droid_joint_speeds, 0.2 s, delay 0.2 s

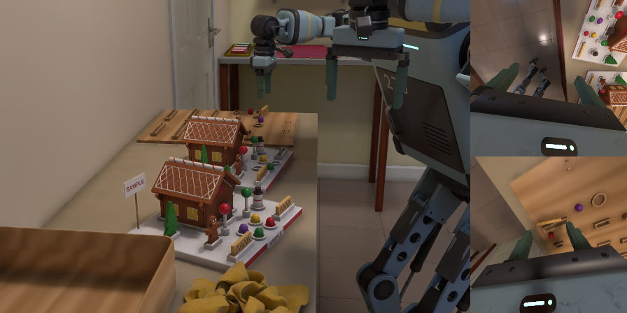R joints 129 112 -104 124 -94 94 -128, 271 -531 88, 0 0 -100, 63 78 0, 67. L joints 148 58 -101 118 -66 98 -81, 401 272 265, 0 0 -100, 64 -77 0, 110. Torso joints 434. Base. Camera 920 1105 501, -30 -89 -34, -95 32 -1

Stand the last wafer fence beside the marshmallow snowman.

[-0.16, -0.02, -0.22, -0.03, -0.16, -0.34, 0.00, 0.40, 0.00, 0.00, 0.00, 0.00, 0.00, 0.00, 0.00, 0.00, 0.000, 0.000, 0.000, 0.00]
